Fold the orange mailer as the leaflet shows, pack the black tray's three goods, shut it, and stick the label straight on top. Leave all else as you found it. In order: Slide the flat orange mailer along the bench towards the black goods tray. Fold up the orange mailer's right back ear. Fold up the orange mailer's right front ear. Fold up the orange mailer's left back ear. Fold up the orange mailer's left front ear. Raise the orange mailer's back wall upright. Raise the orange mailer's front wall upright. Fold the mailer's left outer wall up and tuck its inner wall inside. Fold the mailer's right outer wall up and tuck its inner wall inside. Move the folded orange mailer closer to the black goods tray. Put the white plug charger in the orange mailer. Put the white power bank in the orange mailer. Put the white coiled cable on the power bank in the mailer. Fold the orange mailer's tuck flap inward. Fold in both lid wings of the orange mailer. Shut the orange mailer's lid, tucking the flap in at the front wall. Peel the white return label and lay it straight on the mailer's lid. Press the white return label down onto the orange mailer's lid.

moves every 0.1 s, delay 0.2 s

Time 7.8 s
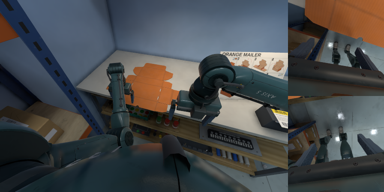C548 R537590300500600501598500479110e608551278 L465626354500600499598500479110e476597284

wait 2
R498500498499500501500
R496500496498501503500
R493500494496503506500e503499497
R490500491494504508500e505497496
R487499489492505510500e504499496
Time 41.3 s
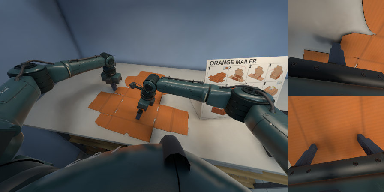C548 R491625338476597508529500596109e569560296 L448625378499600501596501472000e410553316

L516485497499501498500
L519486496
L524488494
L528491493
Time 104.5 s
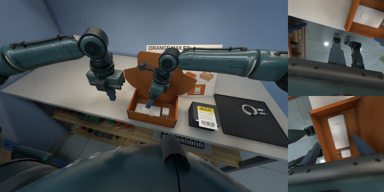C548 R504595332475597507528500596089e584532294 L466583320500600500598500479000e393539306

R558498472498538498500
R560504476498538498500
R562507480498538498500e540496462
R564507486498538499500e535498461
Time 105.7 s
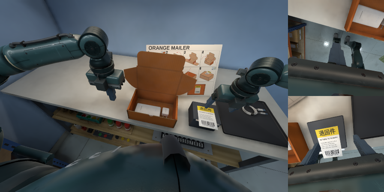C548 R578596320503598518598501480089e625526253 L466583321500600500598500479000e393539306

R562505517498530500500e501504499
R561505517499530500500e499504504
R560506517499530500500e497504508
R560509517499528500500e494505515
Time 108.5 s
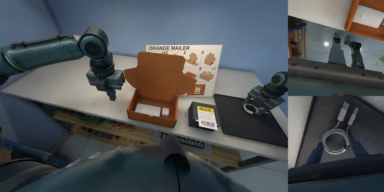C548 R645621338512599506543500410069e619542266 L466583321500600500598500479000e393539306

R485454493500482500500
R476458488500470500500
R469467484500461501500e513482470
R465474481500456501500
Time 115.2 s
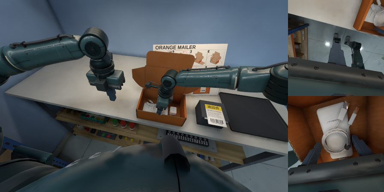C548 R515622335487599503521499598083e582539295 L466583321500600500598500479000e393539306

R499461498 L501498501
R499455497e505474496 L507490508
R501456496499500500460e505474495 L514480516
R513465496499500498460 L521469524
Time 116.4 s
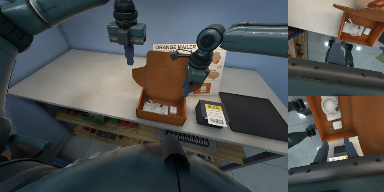C548 R543581332492600502521500598037e603518280 L486554344500600499598500479000e419518317

R537483537508500535500 L550496526501500500500
R524492537507500527500 L540502520
R511499529505500517500 L527503514
R501501516503500508500 L512502507
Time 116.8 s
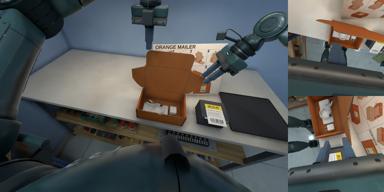C548 R562571342450586510521500598034e618528266 L504546356500600499598500479000e442512319

hold
L500501500
hold
R500501500
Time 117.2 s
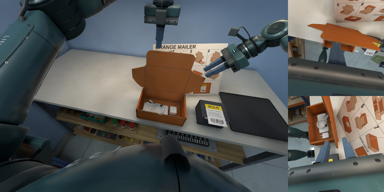C548 R565571350437577514521499598034e617534268 L512547359500600500598500479000e452512319

hold
L500504502
L500510504
L500513505
L500510502
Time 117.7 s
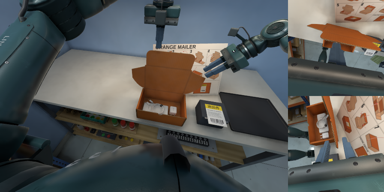C548 R565571350437577514521499598034e617534268 L512548360500600500598500479000e452512319

L499506497
L498504493
L497506488
L496508483
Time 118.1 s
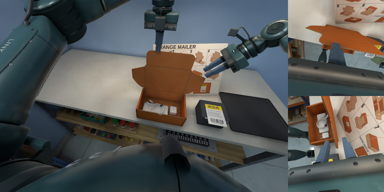C548 R565571350438577514521499598034e617534268 L512551360500600500598500479000e451514320

L495511479
L495516477e481503501
Re500498500 L495523476
L495531478
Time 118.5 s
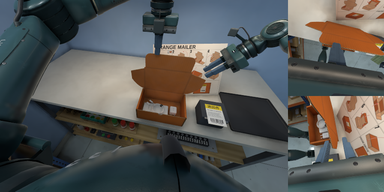C548 R565571350438577514521499598034e617534269 L510552354501600501598500479000e445515321

L496538483
L497537489
L499533495
L500531502
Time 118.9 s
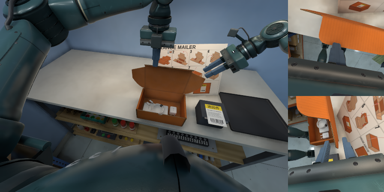C548 R565571350438577514521499598034e617533268 L508561344500600500598500479000e438518321

L502527508
L503522512
L502515510
L501507505
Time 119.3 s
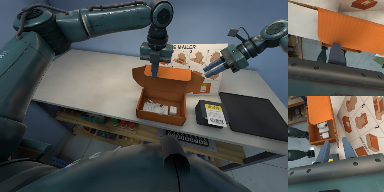C548 R565571350438577514521499598034e617533269 L508572344500600500598500479000e437524323

L498495499500500500534
L493480493
L485469490501503499500
L477467491503509496500e470485493
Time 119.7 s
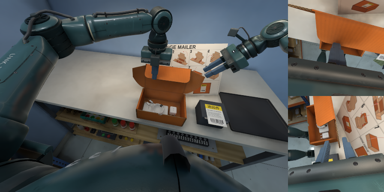C548 R565571350438577514521499598034e617533268 L509576346500600500598500479002e438525323

L474475497505517493500e461491491
L476485503506524490500
L478494507507528488500
L478498510508530487500
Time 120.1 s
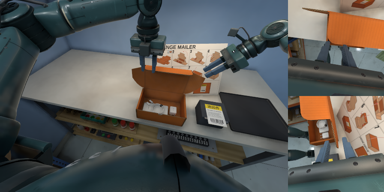C548 R565571350437577514521499598034e617533268 L500563343506600504594496467034e426520320

L479501512508530487500
L481503514508530488500
L485506516509530488500
L489507518509530487500
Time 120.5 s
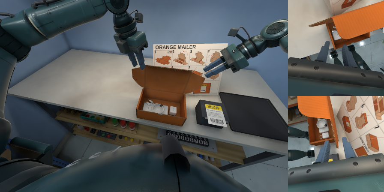C548 R565571350437577514521499598034e617533268 L491562347527596508570486430034e409527315

L492509519508530487500e487517493
L495512521508530488500
L498513523509530488500
L499514523509530487500
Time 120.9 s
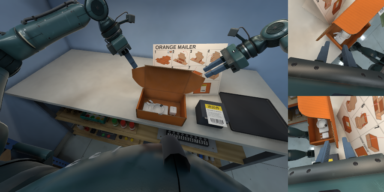C548 R565571350438577514521499598034e617533268 L486565354547588504532487406034e400535311

L499512520508526489500
L499509515506519492500
L500505509504511495500
L500502503502505498500
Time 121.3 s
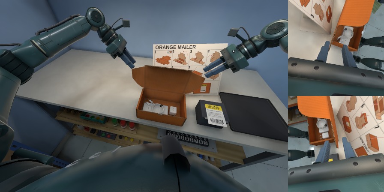C548 R565571350438577514521499598034e617533268 L485570363561579491490497401034e403543313

hold
L500500500
hold
R498510500500500500490 L502511500499500500490
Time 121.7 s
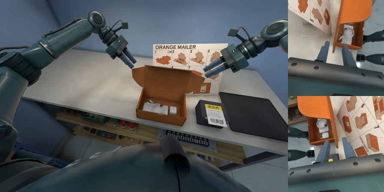C548 R565571350438577514521499598034e617533268 L485571365563576487479501402034e406544314

R496529500 L505529499
R494539500499500501500e499514502 L508538498e501513499
R494534501 L508533498
R495520501500500500476 L505520498500500500476
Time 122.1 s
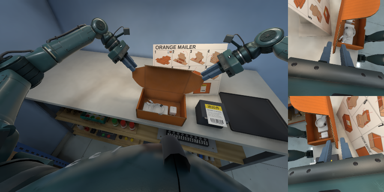C548 R563579350437577514521500598024e617536269 L486579365563576486479500402024e406547314

R498509500 L502509499
hold
L500500500
hold
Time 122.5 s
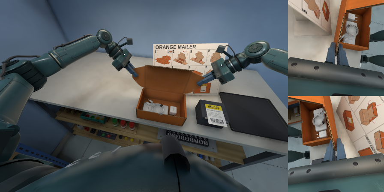C548 R562586350437576513521500598006e617539269 L488586365563576486479500402006e407550314

hold
R500500499500505500500 L500500498500495500500
R499500495500514500500 L499500495500486500500
R497501491500524499500 L499500490501476500500
R494501488499533499500e517484471 L500500486500468500500
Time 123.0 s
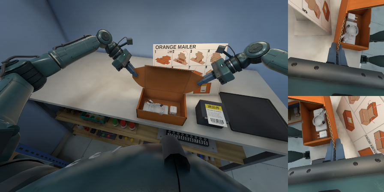C548 R562586350437576515523500597002e617539269 L488586364563576488482500402002e406550313

R493501488499535499500e513476475 L502500485500466500500
R492501490499532499500e506475485 L504500487500468500500
R492501492498529500500 L505501489499472501500
R491502493498528500500e498488501 L506501489499473501500e501504500
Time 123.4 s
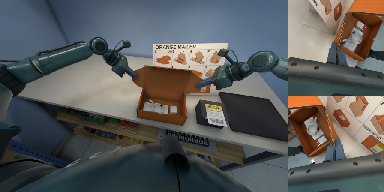C548 R560586345449576540561499580002e624533258 L488586360563576515523501403002e394548306

R490502494498527499500e497501507 L507501490499473500500e507514503
R489502494498527499500e495513513 L508501491499473500500e514515508
R488502496498531499500e490515522 L510501492499471500500e522513514
R486502498499536500500 L513500491499465500500
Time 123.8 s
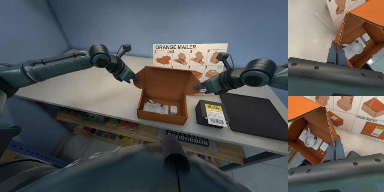C548 R557586342466576555585499553002e624529256 L489586356553576537556501417002e393550304

R485502500499539500500 L515500492499462500500
R484502502499540499500 L517501494499461500500
R487504500504531499500 L514503494503469498500
R492508494512516497500e480508521 L506507490512485496500e521511505
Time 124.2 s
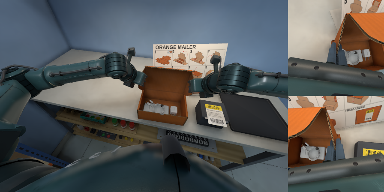C548 R550586340499576565600500501002e617533269 L494586352526576559591500459002e406555312

R496512488518504495500e492512508 L500510486517497496500e499513496
R497513487519500494500 L498512486519501496500e494517492
R497514489519500494500 L498514488519500495500e496518492
R497515490520500494500 L498515489520500495500
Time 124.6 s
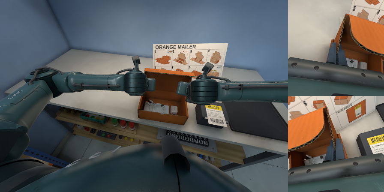C548 R546587339519567571596502472002e607536279 L497588348510567573599499487002e417560316

R498516490520500493500 L498516489520500495500
R498517491519501493500 L499517490519500495500
R498517493519501494500 L499517492519500495500
R499518495520501494500e486539500 L499518493519500495500e506518492
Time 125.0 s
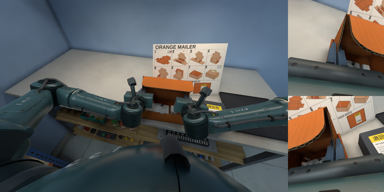C548 R545593333522538590596505474003e604546282 L496594343514537592599497486002e416568313

R499515496515501494500e491535496 L500515495515501497500
R500509498507501496500e495520497 L501509497507501498500
hold
hold
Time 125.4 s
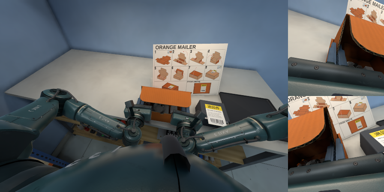C548 R545600330524510597597507475003e599560282 L495600340516510598599496485002e418576309

hold
L500500500500500500500
hold
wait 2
L500500500500500500512
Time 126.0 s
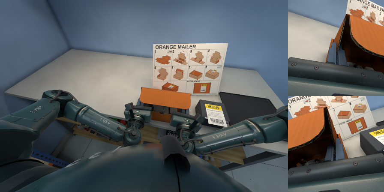C548 R544600330524508597597507475003e599561282 L495600340515508599599495485002e418576309

hold
hold
hold
L499501497500501501500
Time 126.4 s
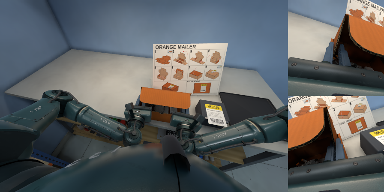C548 R544600330524509597597507476002e599561282 L495600340515508599599495485015e418576309

L497501488499503502500
L494500480500504503500
L491499475501505505500e487505491
L489498479500509506500e476499489
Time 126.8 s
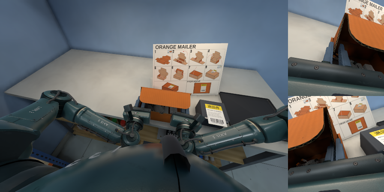C548 R544600330524509597597507476002e599561282 L494600337518509598598497482015e417576309

L490497493496516506500e461478492
L491496504493522505500e449457492
L492495508491527505500
L492495507490529506500
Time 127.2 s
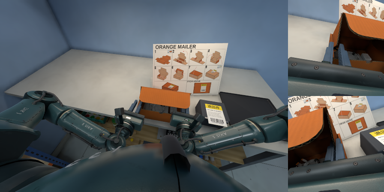C548 R544600330524509597597506476002e599561282 L491599331534514593594504465014e407574305

L492493505489529507500
L493490504489528509500
L494489503490527511540
L497489502493521509540
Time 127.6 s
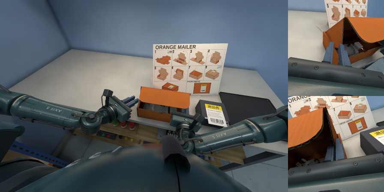C548 R544600330524509597597506475002e599561282 L487597333562528573575504435014e385552296

L500491501496512506540
L502494500498507505540
L502495501498505504540
L500495501498505504540e504485503
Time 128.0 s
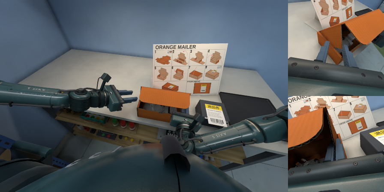C548 R544600330524509597597506475002e599561282 L486592334576544548552504415040e378538289

L500495501498505505540e504485503
L501495500499505505540e506481505
L501495501499505505538e508478506
L500496501498505505500e508478505
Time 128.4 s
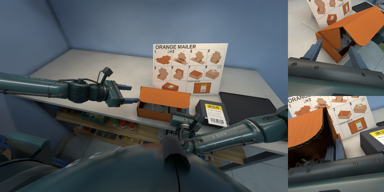C548 R544600330524508597597506475002e599561282 L486590334576550541545505411076e379531290

L500495501498504505500e508479504
L499495502499504505500e508481503
L499495502499504505500e505486501
L500495501499505504500e504490501
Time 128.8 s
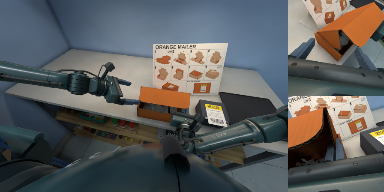C548 R544600330524508597597506475002e599561282 L486587335575556535539506408110e382522292

L501494501498505505500e505490502
L501493501498506506500e506488502
L501492501498507506500
L501492501498507506500
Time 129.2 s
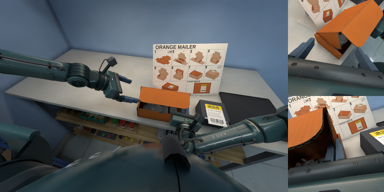C548 R544600330524509597597506475002e599561282 L486585335574561530533506406110e384517293

L501492500498507506500
L501492500498507506500
L501492500498507506500
L500492501498507507500
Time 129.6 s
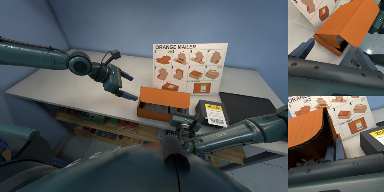C548 R544600330524508597597506475002e599561282 L487581335570569520522506403110e386515294

L500492501498507507500
L506490501496511512500
L515485501493518521500e541480529
L530487498491521528500e566478541
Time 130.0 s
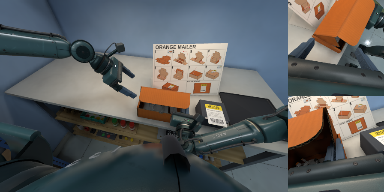C548 R544600330524508597597506475002e599561282 L487578336564576510510504401110e388515296

L544497494490516530500e586481543
L553507493491512530500e600486536
L556510493492510529500e609493524
L549509493493508525500e598502511
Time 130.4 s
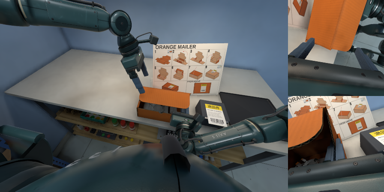C548 R544600330524508597597506475002e599561282 L501574334530594486486489402110e412506310

L536506494495506518500e572509502
L521504497498504510500e542507498
hold
hold
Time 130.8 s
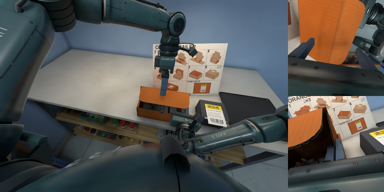C548 R544600330524508597597506475002e598561282 L519577332496597475480474405110e452507317

L499500501500500500500
hold
hold
L500511500500500500496
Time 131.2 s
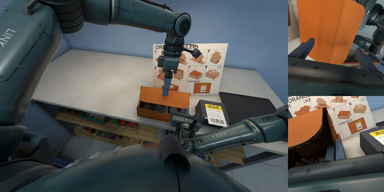C548 R545600330524508597597506475002e599561282 L520577332494597475480474406110e456507316

L499522500
L498525498
R500501501499501499512 L498520497
L499512498
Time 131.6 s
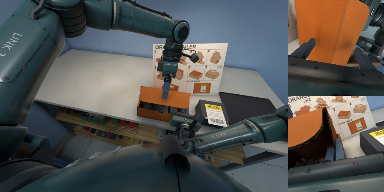C548 R544600330524508597597506475002e599561282 L520583331494597475480474406106e456510317

R500501499 L500506499
R500499493500499499500e504505495
R500498485499497497500e509509489
R500497477499496495500e512512485
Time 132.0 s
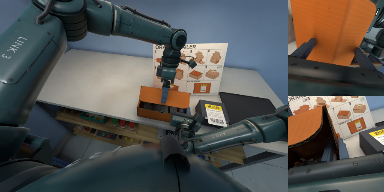C548 R545600330525509596597505475015e598561282 L520587331495597475480474405106e456512318

R500497474498494495500e518512479 L500502499500500500500
R507497481496489497500e533500468 L500504500503500499500
R515497490495484500500e547485455 L500507500506500499500
R520496495494482501500e551474445 L500512502509500498500e498492497
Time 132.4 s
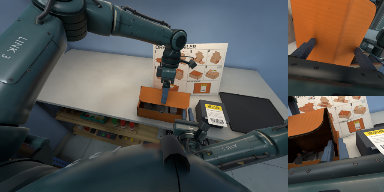C548 R545599320518510598598498482014e604566276 L520588331495597476480475405106e456512318

R522496495493481501500e547471437 L500514503511500498500e499491497
R521496495493482502500e539470431 L499515504511500498500e500494497
R518496495493483502500e528472436 L501514505509500498493e502496498
R511497497496489501500 L501511507509500498500
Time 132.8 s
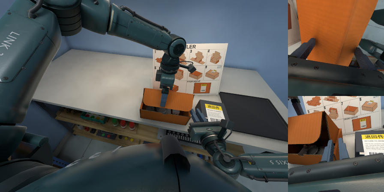C548 R553598318492519598600498509014e623557255 L520592331498599490479489403106e455509317

L501509507508500498490
R500501501499499500500 L501509507507501499490
L501508506506501499490
L501507503503500500490
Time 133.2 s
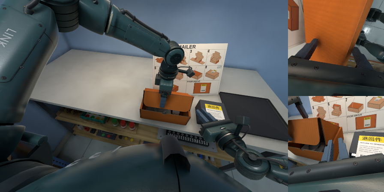C548 R557597317479524595598500522014e630550238 L520596334501600502479503402091e455507316

L500505500501500500500
L499506498501500500497
L499508497503500500500e499502501
L498511494505500499500e499504502
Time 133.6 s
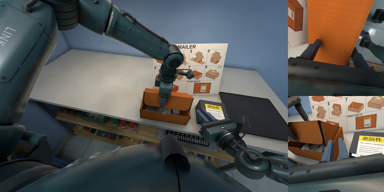C548 R557597317479524595598500522014e630549237 L521597335502600509479509403080e456505316

L498513492507500499500e501501500
L497514492508500499500e505498498
L497513491505500500508e505501500
L497510490496500502500e499509505
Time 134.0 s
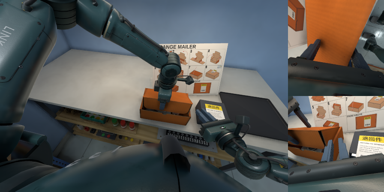C548 R557597317479525595598500522014e630549237 L520601333504598519480520404080e456505315

L498507489486501503500e494517509
L499509493482501504500
L499511494484500503500
L499511496490500502500
